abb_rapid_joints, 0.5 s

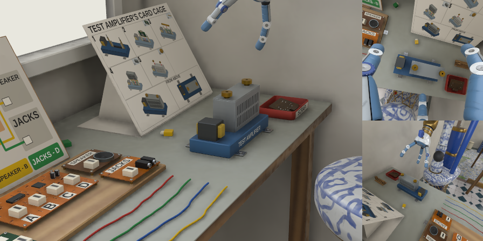R joints -20 -16 -1 116 -2 46 105, 449 123 276, 54 16 -83, 12 -99 -12, 142, tips 0 -82 146, 70 41 146, -70 40 146. Torso joints 407. Camera -462 1105 503, 70 -64 -32, -68 -73 -2
MoveAbsJ [-19.8,-16.1,-1.4,115.6,-1.9,46.3,104.5], vmax, fine, tool0;
g_MoveTo 142.1;
Set_thumb [0.0,-81.9,146.3];
Set_index [70.3,40.7,146.2];
Set_middle [-69.9,40.3,146.2];
Set_torso [407.5];

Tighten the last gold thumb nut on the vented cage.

MoveAbsJ [-21.3,-26.0,-2.1,125.8,-5.1,28.8,94.8], vmax, fine, tool0;
Set_thumb [0.0,-82.4,146.1];
Set_index [71.3,41.1,146.2];
Set_middle [-70.7,41.0,146.1];
